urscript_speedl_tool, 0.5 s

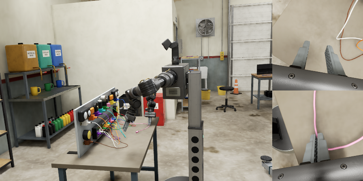R 95 764 2332, -16 88 -44, -94 0 34, 2. L -115 580 1687, -42 91 -9, -20 0 98, 33. Base. Camera 1584, -1 17 98, 100 5 0

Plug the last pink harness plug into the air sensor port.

speedl(in_tool([-0.001, 0.001, 0.000, 0.00, 0.00, 0.00]), a=5) # right
rq_move(177) # right
speedl(in_tool([0.000, 0.000, 0.000, 0.00, 0.00, 0.00]), a=5) # left
rq_move(178) # left
set_base([0.000, 0.000, 0.000])
